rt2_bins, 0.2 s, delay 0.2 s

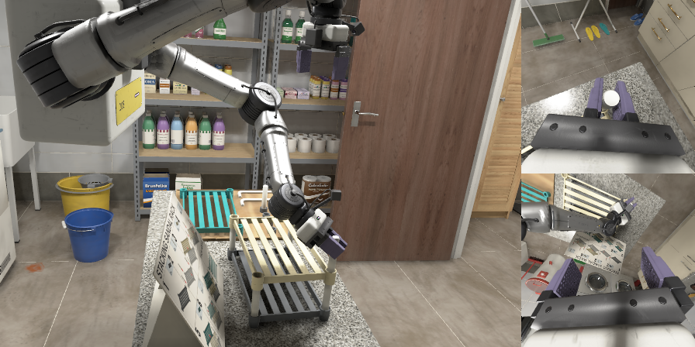R 511 76 1436, 1 2 -100, 69 -72 -1, 94. L 593 4 1014, 78 -32 -54, -38 -92 0, 18. Base. Camera 364 -1010 1567, 2 94 -34, 100 0 7

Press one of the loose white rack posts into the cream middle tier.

0 128 128 128 128 128 128 0 128 128 128 128 128 128 167 128 128 128
